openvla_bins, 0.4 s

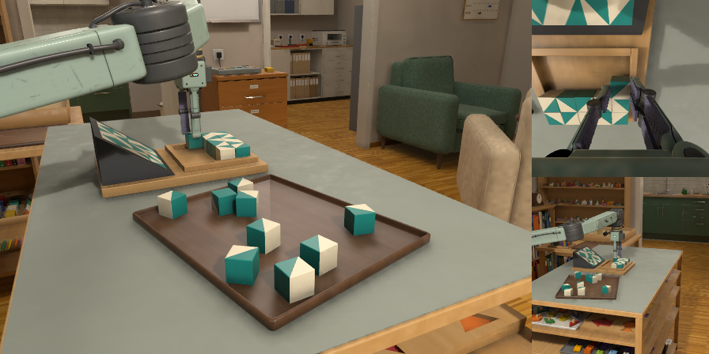R -165 -112 946, 2 94 33, -41 -29 86, 31. Base. Camera 272, -2 -94 -33

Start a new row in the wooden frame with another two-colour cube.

128 132 130 128 127 128 99 128 128 128
